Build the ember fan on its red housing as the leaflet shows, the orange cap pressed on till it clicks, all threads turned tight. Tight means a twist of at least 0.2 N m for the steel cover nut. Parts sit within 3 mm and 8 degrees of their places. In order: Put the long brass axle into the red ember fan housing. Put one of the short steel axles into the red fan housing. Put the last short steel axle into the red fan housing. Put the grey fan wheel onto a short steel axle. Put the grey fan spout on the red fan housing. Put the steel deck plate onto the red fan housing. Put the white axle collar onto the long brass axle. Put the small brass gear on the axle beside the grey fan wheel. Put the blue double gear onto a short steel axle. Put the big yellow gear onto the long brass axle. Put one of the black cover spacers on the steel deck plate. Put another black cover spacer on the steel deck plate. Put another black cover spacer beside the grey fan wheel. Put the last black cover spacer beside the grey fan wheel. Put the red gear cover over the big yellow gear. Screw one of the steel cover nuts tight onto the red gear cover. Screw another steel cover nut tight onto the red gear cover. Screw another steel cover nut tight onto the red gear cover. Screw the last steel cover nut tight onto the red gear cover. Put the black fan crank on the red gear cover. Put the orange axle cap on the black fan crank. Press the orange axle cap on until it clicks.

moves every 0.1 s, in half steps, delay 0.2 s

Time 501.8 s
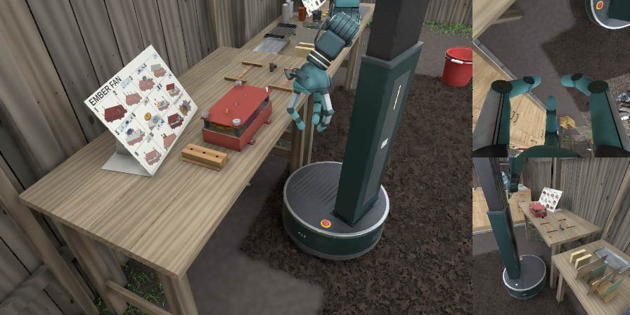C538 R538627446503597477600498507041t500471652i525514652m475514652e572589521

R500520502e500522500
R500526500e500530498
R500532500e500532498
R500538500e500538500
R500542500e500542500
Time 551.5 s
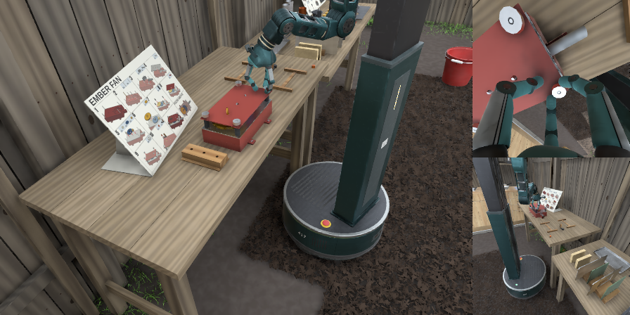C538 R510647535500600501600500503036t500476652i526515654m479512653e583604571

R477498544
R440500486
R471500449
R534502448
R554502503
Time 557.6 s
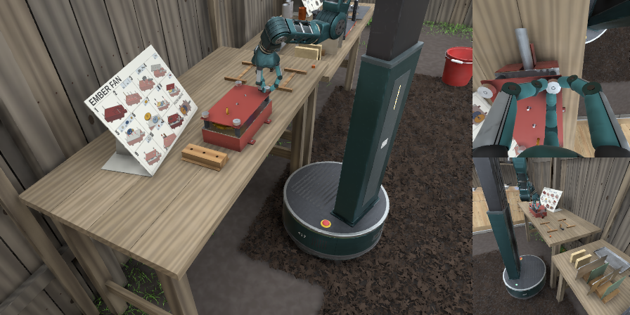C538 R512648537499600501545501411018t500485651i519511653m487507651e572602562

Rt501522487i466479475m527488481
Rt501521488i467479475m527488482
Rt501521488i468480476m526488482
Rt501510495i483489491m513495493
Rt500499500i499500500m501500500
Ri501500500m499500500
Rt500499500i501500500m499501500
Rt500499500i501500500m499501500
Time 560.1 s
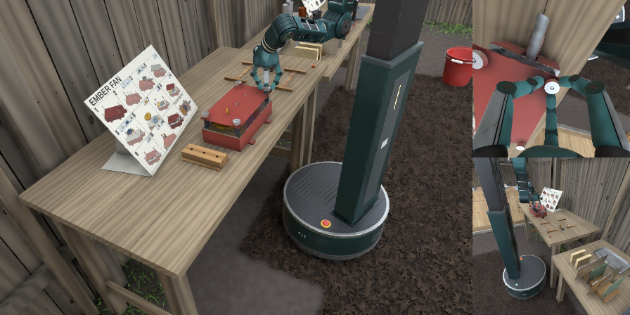C538 R513648537500600500585500448031t500476652i521512652m480512652e579604567

R500500500500466500500
R500500500500468500500
R500500500500476500500
hold
hold
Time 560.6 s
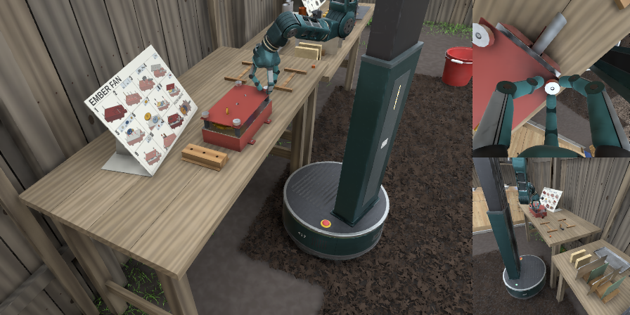C538 R513648537500600500597500474031t500476652i521512652m480512652e582604570

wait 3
R502498502
hold
R502500500500498500500
R500500500
hold
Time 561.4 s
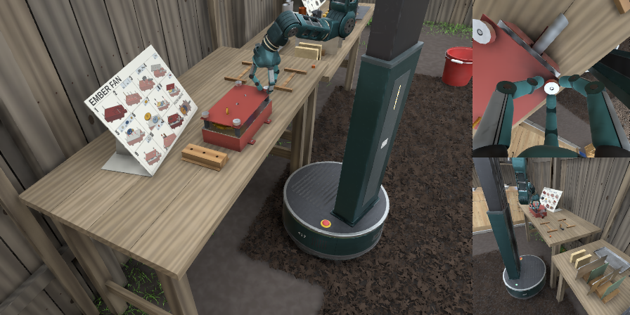C538 R513647537500600500597500475031t500476652i521512652m480512652e583604571

Rt500503500i498499500m502499500
Rt500505500i496498500m504498500
Rt500505500
Rt500505500i496498500m504498500
Rt500500499i496498500m504498500
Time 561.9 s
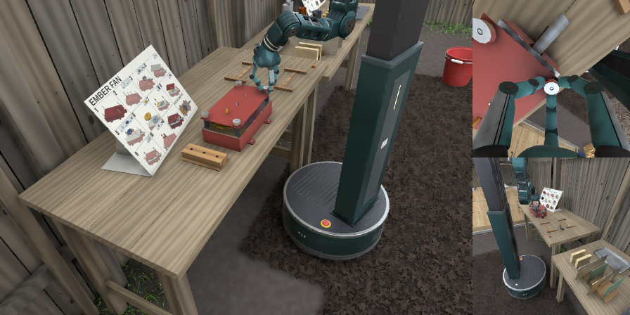C538 R513647537500600500597500476024t500480653i518511652m483510652e583604571

Rt500499499i501500500m504498500
Rt500508497i492495496m508496496
Rt500519492i480488488m519489488
Rt500521490i476486485m522487485
hold
Rt500520490i475485484m522487485
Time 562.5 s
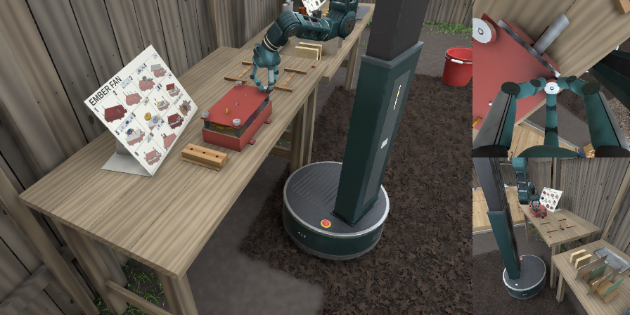C538 R513648537500600500597500476019t500483652i517510652m486508652e582604571

Rt500522488i473484481m525485482
Rt500524486i470482478m528484479
Rt500525485i469482477m529483478
hold
R502498502500506500500
R502498502500528500500
R502498500500552500500
R502498500500562500500
R502498498498558500500
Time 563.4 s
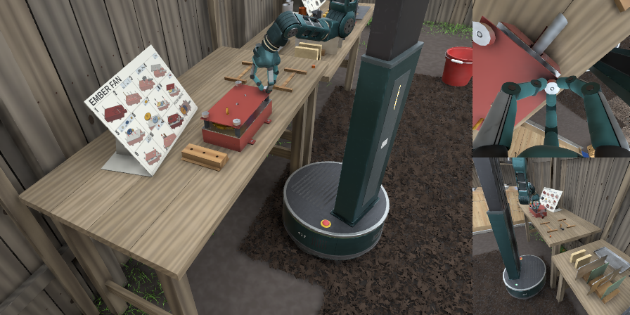C538 R513648537500600500593500464018t500483652i516509652m486508652e581604569

R499498496498538500500
Ri472483479m530483477
hold
hold
R498500500500524500500
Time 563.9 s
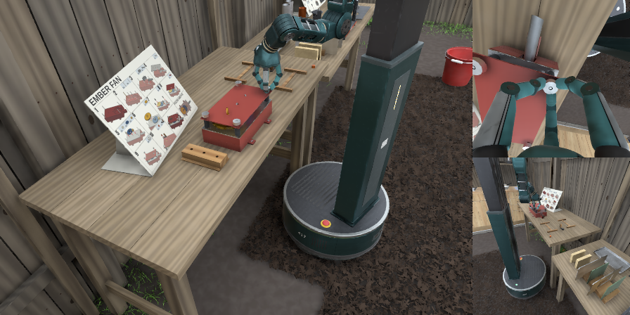C538 R514648537500600500577500436018t500482652i515508651m486508651e578604566

R498500500500548500500
R498500502500558500500
R500500502500556498500i472482479m528483478
R504498501500536498500i470481478m527484480
Rt500524486i469481477
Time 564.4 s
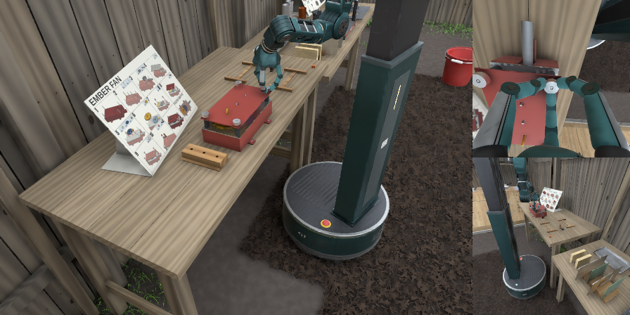C538 R513648537499600500553500415018t500483652i517510652m487507651e573602562

R506500499i468480477
R506500499502504500500i468480477
Ri468480477
Ri468480477
R502500500500500500500i468480476
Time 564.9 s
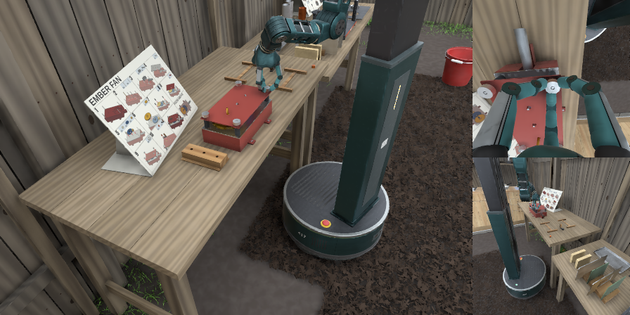C538 R513647537499600500544501410018t500484651i518510652m487507651e572602562

Ri468480476
Ri468480476
Ri468480476m527485480
R500500500500500500500i468480476m527485480
Ri468480476m527485480
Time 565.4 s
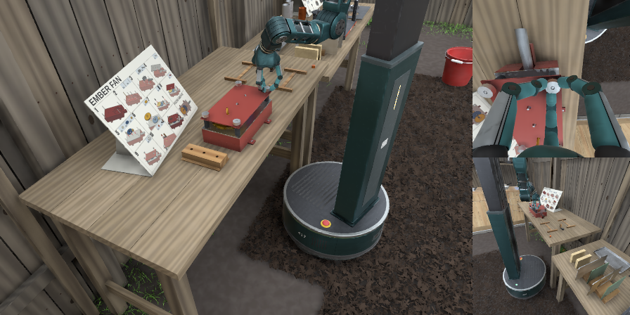C538 R513647537499600501545501411018t500484651i518510652m487507650e572602562

Rt501523487i468480476m527485480
Rt501523487i468479476m527486480
Rt501522488i469480478m526486482
Rt500511495i484490492m513493493
Rt500499500i499500500m501500500
Ri501500500m499500500
Rt500499500i501500500m499501500
Rt500499499i501501499m499501499
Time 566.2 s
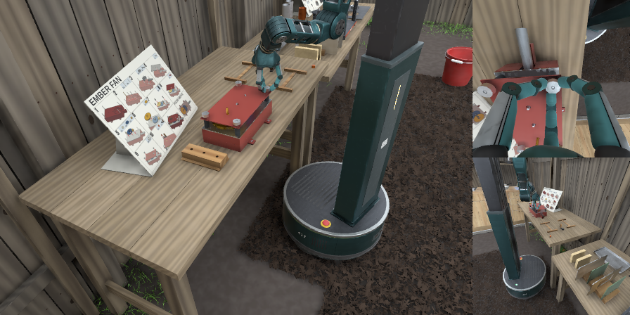C538 R513647537499600501546501411021t500483652i519511653m486508651e572602562

Rt500497499i502501499m498501499
Rt500494500i503502500m494503501
hold
Ri501500501
Rt500498501m497502501
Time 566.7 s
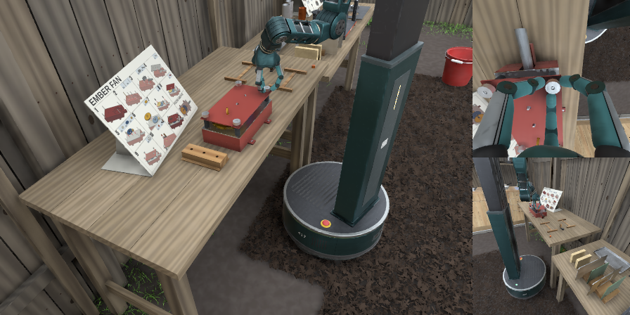C538 R513648537499600501545501411031t500477652i523513652m481511651e572602562

R502492500t500497501i501500500m497502501
R506482499498502500500
R503472512497504503500t500498500m498501500
R495468534497506505500
R491472563497512505500
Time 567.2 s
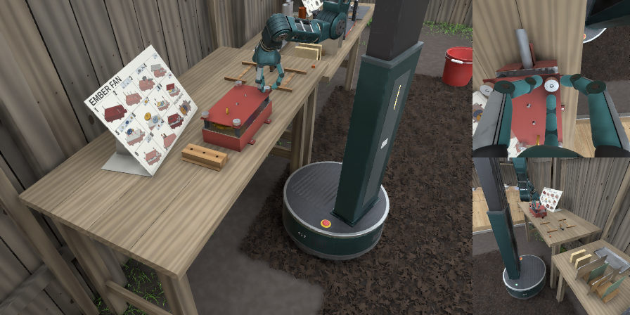C538 R513644538498600499544500410037t500473653i523514653m477513653e572602562

R495482589498518502500
R502496606500522498500
R509508609502526498500
R517516607502528498500
R523520606503528495500
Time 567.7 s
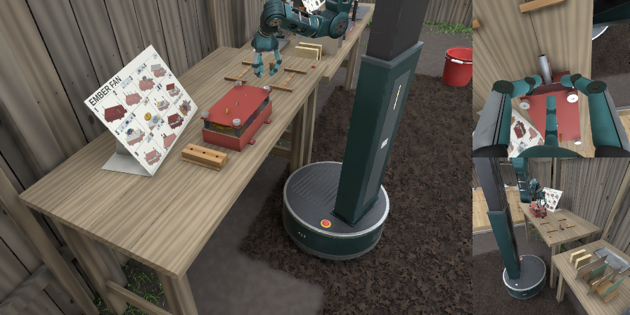C538 R513641561497600498528499404038t500473653i524514653m477514652e577604570

R523520606503526495500
R521520608503526497500
R521520608502526500500
R521520608502526500500
R523518608502526500500
